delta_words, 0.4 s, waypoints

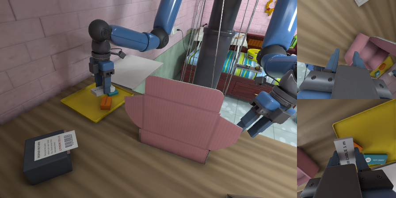R -171 381 597, -4 100 -8, -73 2 68, 44. L 324 370 373, -38 92 -1, -92 -38 -1, 40. Base. Camera 1300, 3 58 81, 100 -5 0

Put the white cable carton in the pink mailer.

R right 136 down 1 near 67 tipnear 5 ccw 8 tipleft 3 close 2 L right 0 B500500500
